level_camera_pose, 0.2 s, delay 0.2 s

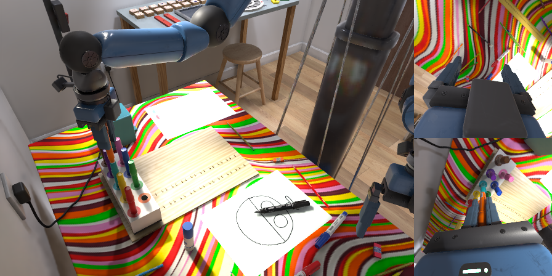R -235 481 519, -1 100 0, 21 1 98, 18. L 316 463 257, -15 94 -32, -91 0 42, 94. Base. Camera 711, 0 67 74, 100 0 0
R441620380499600500521501598018 L579616314485594468409500542094 B500500500

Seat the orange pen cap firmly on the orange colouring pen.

R442618379500600500519500598000 L579616314485594469409500542094
